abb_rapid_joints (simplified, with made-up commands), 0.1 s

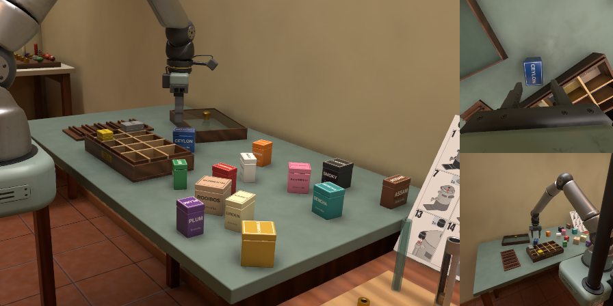R joints -15 37 6 100 -5 43 56, 541 178 100, 0 0 -100, -52 -85 0, 56. Torso joints 530. Base. Camera -101 -936 411, 56 77 -31, 81 -58 4
MoveAbsJ [-14.9,37.3,6.2,99.9,-5.5,43.3,55.5], v10, fine, tool0;
g_MoveTo 55.9;
Set_torso [530.3];
Set_base [0.0,0.0,0.0];

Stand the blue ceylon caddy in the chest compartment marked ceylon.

MoveAbsJ [-14.8,39.4,5.5,97.5,-5.1,43.5,56.6], v150, fine, tool0;
Set_base [0.0,-0.1,0.0];
